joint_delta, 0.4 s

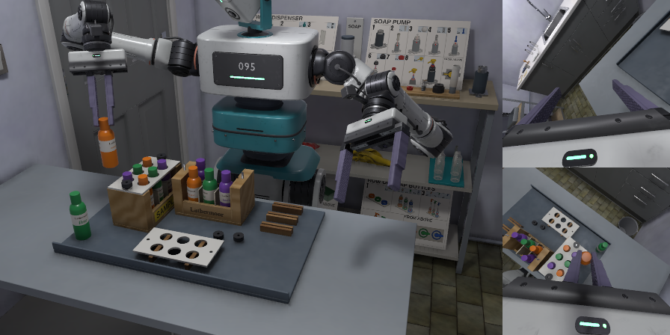R joints 125 65 -97 113 -77 82 21, 475 -252 1118, 41 21 -89, 47 -88 1, 22. L joints 18 57 8 129 -132 83 -12, 526 374 1054, 82 0 -57, -37 -76 -53, 128. Torso joints 341. Base. Camera 1412 439 1541, -85 -29 -45, -31 95 -2

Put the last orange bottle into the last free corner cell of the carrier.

R517412529564534480603478 L500500501500501500499500 B500500500
